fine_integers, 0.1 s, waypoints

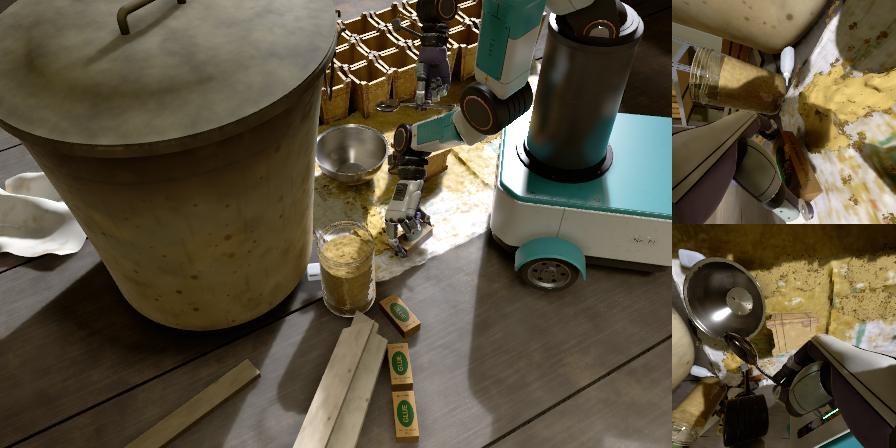R 318 -105 226, 3 95 -30, -10 -30 -95, 0, tips 15 41 121, 24 53 121, 6 55 122, -8 29 64, -17 31 56. L 295 140 39, -43 22 -87, -49 -87 2, 87, tips 15 8 122, 24 -93 122, 6 -95 124, -8 -29 67, -17 -31 59. Camera 182 1194 1204, 18 -66 -72, -98 -22 -4
31837,-10539,22571,-18715,1124,425,0,1549,4093,12073,2405,5330,12076,622,5460,12213,-790,2900,6401,-1721,3090,5635,29499,14022,3899,-28425,7546,7444,8704,1461,829,12168,2434,-9278,12159,598,-9473,12353,-816,-2946,6656,-1703,-3058,5911

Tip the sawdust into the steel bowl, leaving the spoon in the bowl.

31779,-10585,22635,-18717,1146,398,0,1679,5161,11612,2153,4664,11796,601,5105,12033,-817,2918,6312,-1602,3122,5695,29263,13898,3955,-28497,7380,7475,7228,1561,-248,12268,2334,-8164,12277,597,-9492,12352,-803,-2987,6471,-1599,-3073,5993
